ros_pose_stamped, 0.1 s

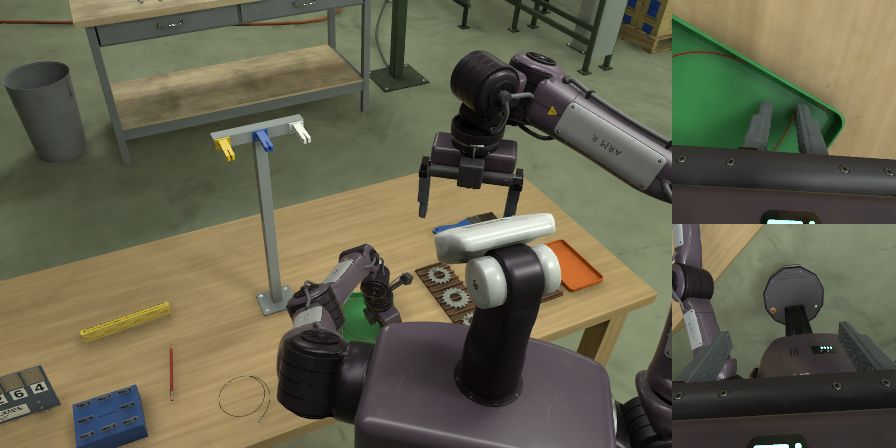R 303 59 693, 0 0 -100, 0 -100 0, 110. L 627 210 23, 14 -15 -98, -74 -67 0, 24. Camera -419 57 1252, 74 20 -64, 25 -97 -1
right_pose: {position: {x: 0.3027, y: 0.0585, z: 0.6931}, orientation: {x: 1.000, y: 0.000, z: -0.002, w: 0.000}}
right_gripper: {position: 0.1100}
left_pose: {position: {x: 0.6270, y: 0.2102, z: 0.0235}, orientation: {x: 0.910, y: -0.401, z: 0.095, w: 0.041}}
left_gripper: {position: 0.0243}

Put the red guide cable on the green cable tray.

right_pose: {position: {x: 0.3026, y: 0.0586, z: 0.6932}, orientation: {x: 1.000, y: 0.000, z: -0.001, w: 0.000}}
left_pose: {position: {x: 0.6268, y: 0.2106, z: 0.0289}, orientation: {x: 0.910, y: -0.401, z: 0.095, w: 0.041}}
